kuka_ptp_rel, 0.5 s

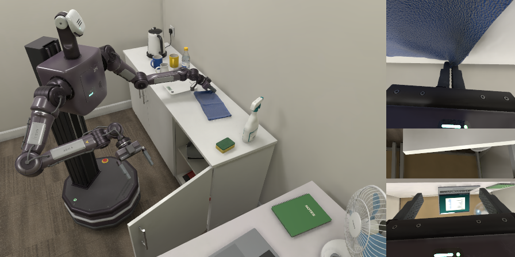R joints 13 60 -38 131 11 -86 72, 508 -290 876, 71 -41 -57, 50 87 0, 110. L joints 23 31 25 60 -21 -43 22, 627 652 763, 65 37 -67, -50 86 -1, 4. Torso joints 625. Camera 952 -1010 1802, -21 74 -64, 96 29 2

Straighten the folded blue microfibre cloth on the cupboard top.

L: PTP_REL {A1 -0.22, A2 0.04, A3 0.84, A4 1.92, A5 -1.10, A6 -1.74, A7 0.58}
L: GRIP(1.9)
